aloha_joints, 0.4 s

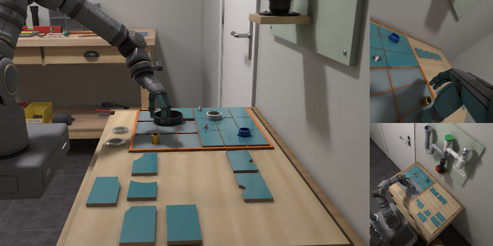R joints -84 36 -50 107 -18 57 111, 420 170 81, 5 -8 -100, 47 -87 10, 60, tips 13 3 104, 18 76 105, 4 76 105. Torso joints 482. Base. Camera 432 -878 406, 5 95 -31, 100 -6 0
[-1.469, 0.633, -0.868, 1.861, -0.309, 1.003, 1.938, 0.75, 0.013, 0.003, 0.104, 0.018, 0.076, 0.105, 0.004, 0.076, 0.105, 0.482, 0.000, 0.000, 0.000]

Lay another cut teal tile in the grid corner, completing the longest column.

[-1.206, 0.643, -0.986, 1.921, -0.131, 1.151, 2.057, 0.75, 0.012, 0.002, 0.104, 0.018, 0.075, 0.105, 0.004, 0.076, 0.105, 0.482, 0.000, 0.000, 0.000]
